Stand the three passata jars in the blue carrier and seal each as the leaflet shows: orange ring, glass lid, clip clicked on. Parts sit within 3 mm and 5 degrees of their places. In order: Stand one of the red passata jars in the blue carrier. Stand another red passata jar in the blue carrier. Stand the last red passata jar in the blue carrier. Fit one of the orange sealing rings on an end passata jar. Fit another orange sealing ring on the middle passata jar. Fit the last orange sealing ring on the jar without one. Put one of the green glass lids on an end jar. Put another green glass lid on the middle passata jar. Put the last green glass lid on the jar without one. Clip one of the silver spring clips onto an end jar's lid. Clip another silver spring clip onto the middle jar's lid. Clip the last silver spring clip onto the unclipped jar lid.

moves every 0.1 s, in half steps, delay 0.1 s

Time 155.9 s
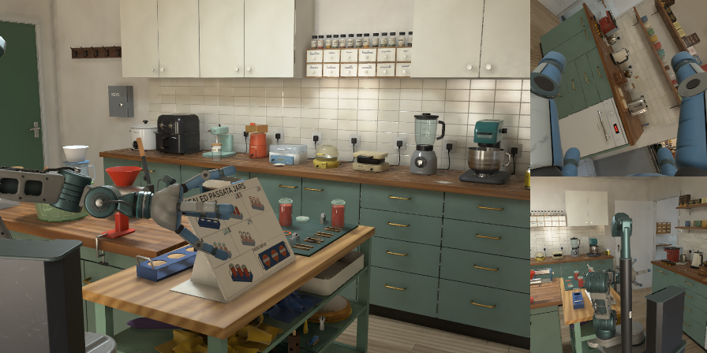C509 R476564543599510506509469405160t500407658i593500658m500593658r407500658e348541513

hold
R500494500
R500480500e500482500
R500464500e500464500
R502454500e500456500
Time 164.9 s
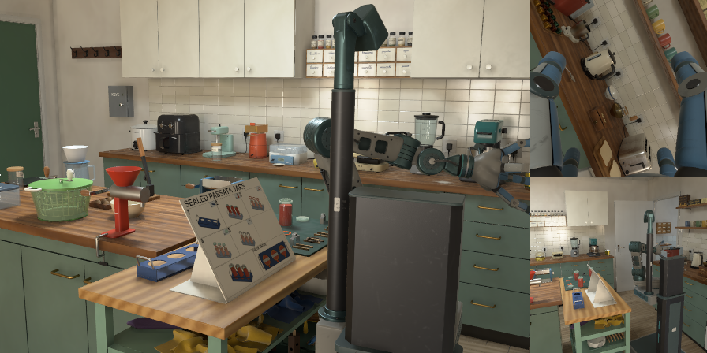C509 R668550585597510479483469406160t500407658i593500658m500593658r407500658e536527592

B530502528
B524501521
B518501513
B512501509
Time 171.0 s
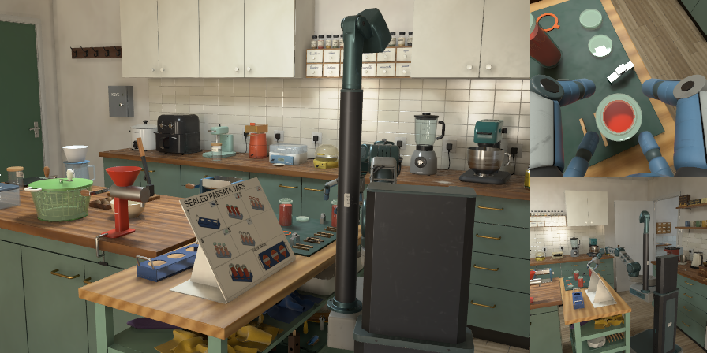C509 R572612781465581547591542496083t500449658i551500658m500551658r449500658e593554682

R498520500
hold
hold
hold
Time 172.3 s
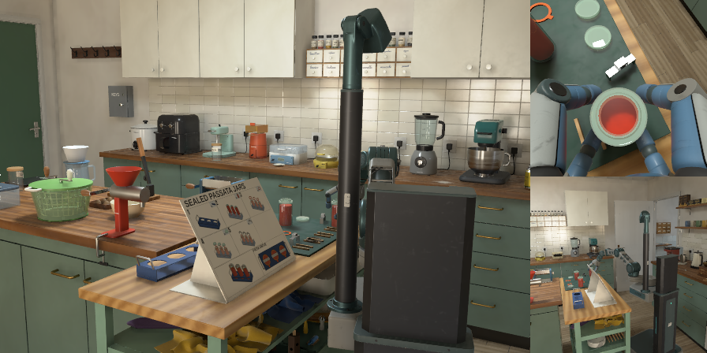C509 R572618781465581547591541496062t500460658i541500658m500541658r459500658e592555682

Rt500501500i495500500m500499500r501500500
Rt500505498i493500498m500492498r508500498
Rt500514494i479500492m500478492r521500492
Rt500522491i468500485m500466485r534500485
Rt500523491i466500484m500464484r536500484
Rm500464483r535500484
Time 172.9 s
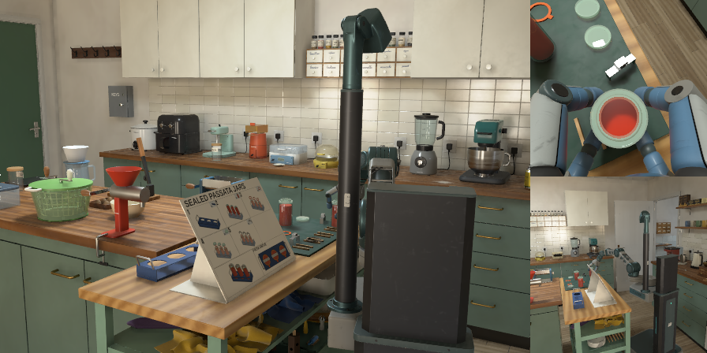C509 R572618781465581547591541496056t500464656i537500657m500539657r462500657e592555682

hold
hold
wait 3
R500486500
R501472496502498500500
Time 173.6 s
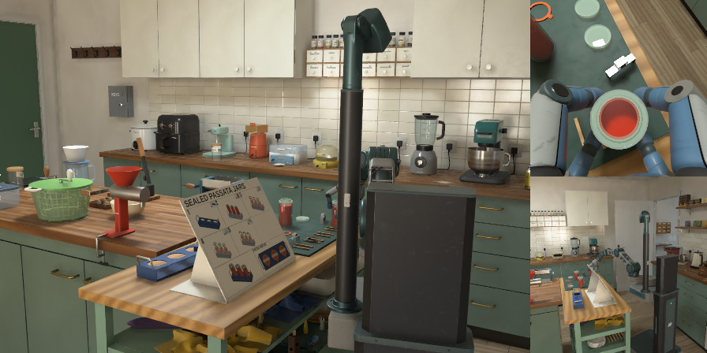C509 R572618781465581547591541496055t500464656i537500657m500538657r462500657e592555682

R495462485
R484458470
R460456459500496500500
R437456452500492500500
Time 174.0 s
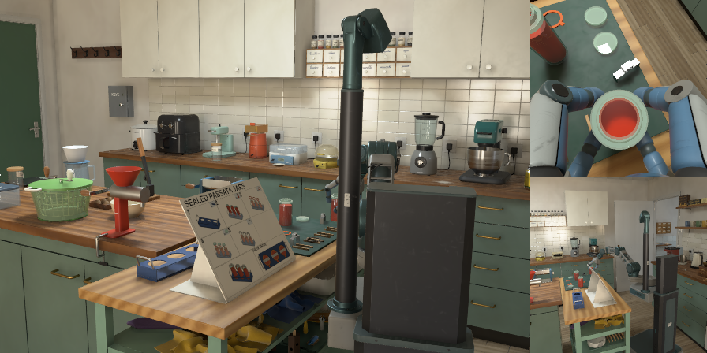C509 R570610777465581547591541497055t500464656i537500657m500538657r462500657e590551679

R423452447500490500500
R418444444500490500500e450466455
R420436444500490500500
R422432444498490500500
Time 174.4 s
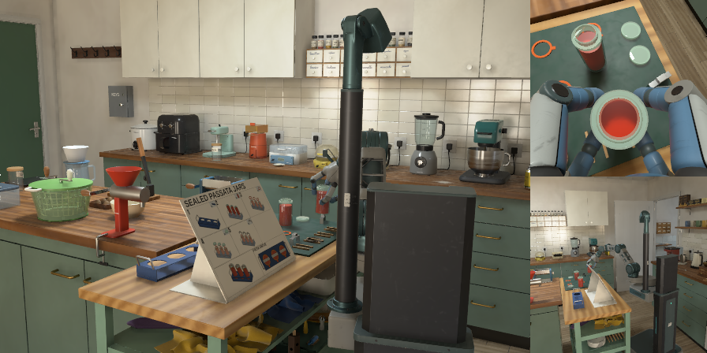C509 R553599766461581545591542504055t500464656i536500657m500538657r462500657e581542669

R426432443498490500500
R426432443500490500500
R423432441500490500500
R423436441500490500500
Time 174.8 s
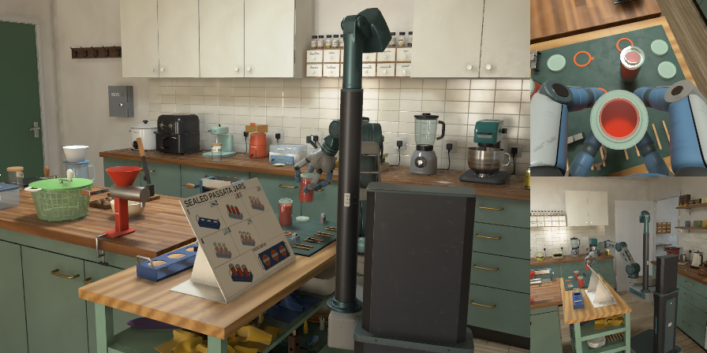C509 R536585754458581542590541510055t500464656i536500657m500538657r462500657e573535660

R429446442498492500500
R430454444498492500500
R439464452500494500500
R451476461500494502500t500520492i467501485m499464483r535501484
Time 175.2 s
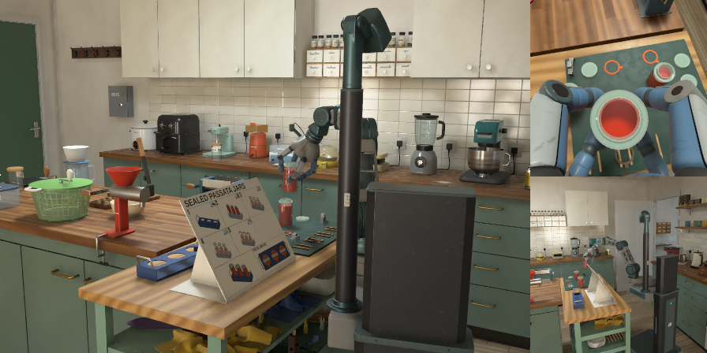C509 R521574742456581539590541516055t500464656i536500657m500538657r462500657e567531652

R467484473i467501485m499464483r535501484
R479492483i467501485m499464483r535501484
R488496489i467501485m499464483r535501484
Ri467502485m499464483r535502484
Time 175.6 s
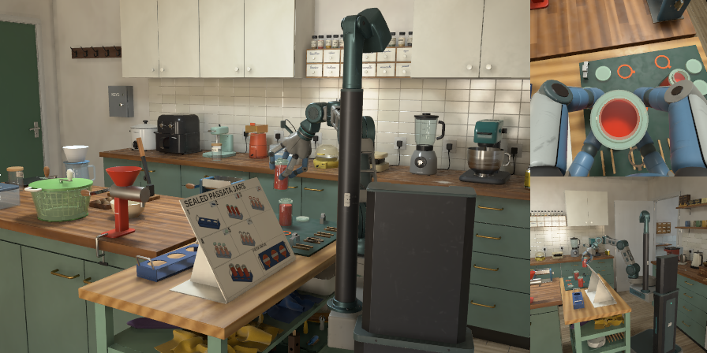C509 R514571737455581538589542517055t500464656i536500657m500538657r462500657e564529648

Ri467502485m499464483r535502484
Ri467502485m499464483r535502484
Ri467502485m499464483r535502484
Ri467502485m499464483r535502484 B497500497
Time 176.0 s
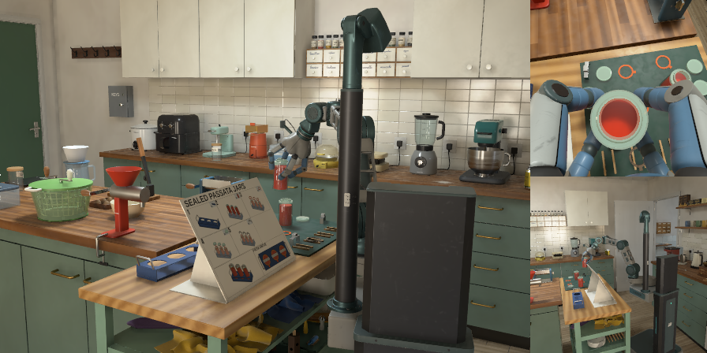C509 R514571736455581538589542517055t500464656i536500657m500538657r462500657e564529648

Ri467502485m499464483r535502484 B492500491
Ri467502485m499464483r535502484 B487500485
Ri467502485m499464483r535502484 B481500479
R502496498i467502485m498464483r535502484 B476501473
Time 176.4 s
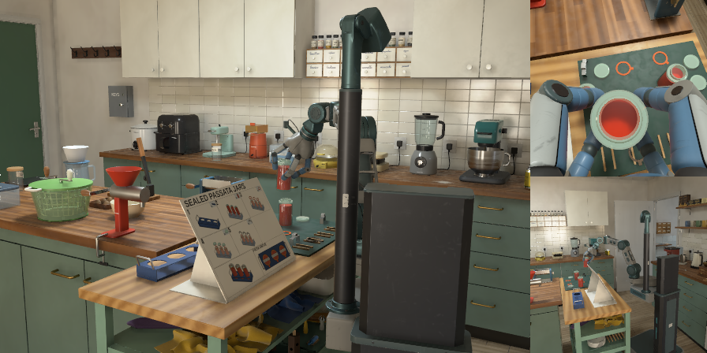C509 R518571735456581539590542514055t500464656i536500657m500538657r462500657e565529645

R502496498t500520493i467502485m498464483r535502484 B471501466
Ri467502485m498464483r535502484 B466501462
R502498498i467502485m498464483r535502484 B461501458
Ri467502485m498464483r535502484 B456502452
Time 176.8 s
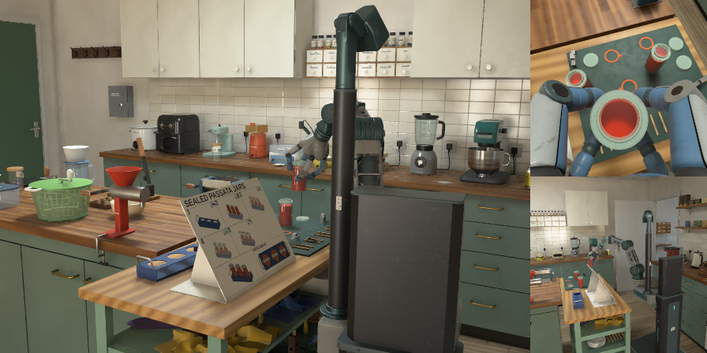C509 R530571730460581543591542506055t500464656i536500657m500538657r462500657e568529636

Ri467502485m498464483r535502484 B452502446
Ri467502485m498464483r535502484 B448503442
Ri467502485m498464483r535502484 B444503438
R500498498i467502485m498464483r535502484 B441504435
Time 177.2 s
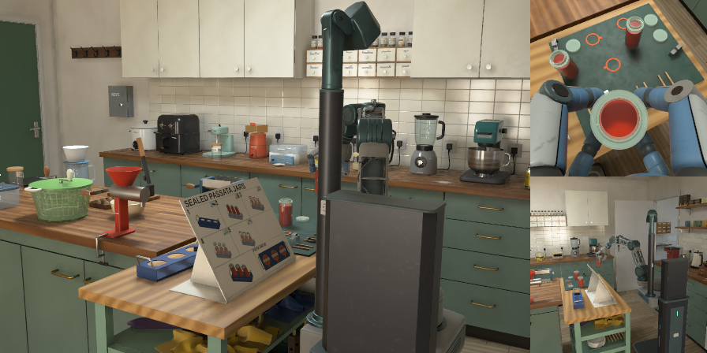C509 R552571716469581550590542488055t500464656i536500657m500538657r462500657e571529619

Ri467502485m498464483r535502484 B438504432
Ri467502485m498464483r535502484 B436504429
Ri467503485m498464483r535503484 B433505427
Ri467503485m498464483r535503484 B431505424
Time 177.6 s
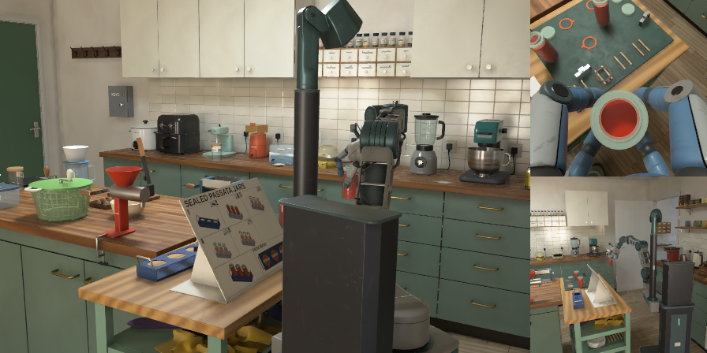C509 R573571695480581555586542469055t500464656i536500657m500538657r462500657e571529597

Ri468503485m498464483r535503484 B430505423
R500498500i468503485m498464483r535503484 B429506422
Ri468503485m498464482r535503483 B428506420
Ri468503485m498464482r535503483 B428506422
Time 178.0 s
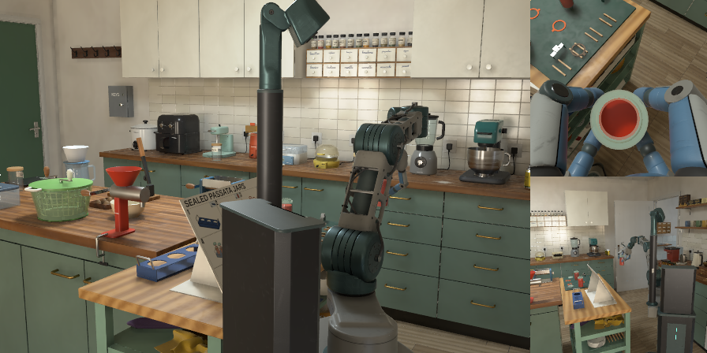C509 R591571667495581559575542449055t500464656i536500657m500538657r462500657e565529572

R498498500500500498500i468503485m498464482r535503483 B429506423
R498498500i468503485m498464482r535503483 B429506423
Ri468503485m498464482r535503483 B430506424
Ri468503485m498464482r535503483 B432505426
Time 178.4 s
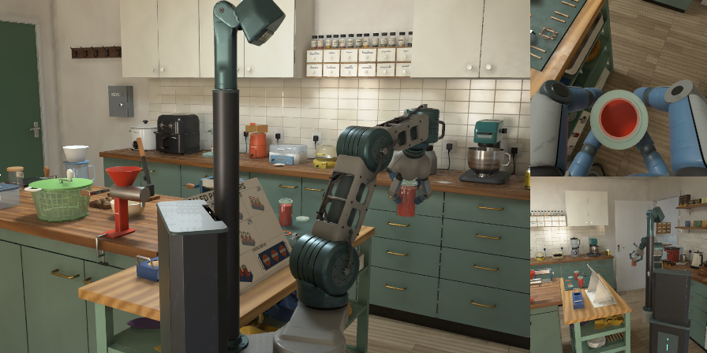C509 R601571639508581558563541434055t500464656i536500657m500538657r462500657e552529549

Ri468503485m498464482r535503483 B434505428
Ri468503485m498464482r535503483 B436505429
Rt500519493i468503485m498464482r535503483 B438505432
Ri468503485m498464482r535503483 B441504437
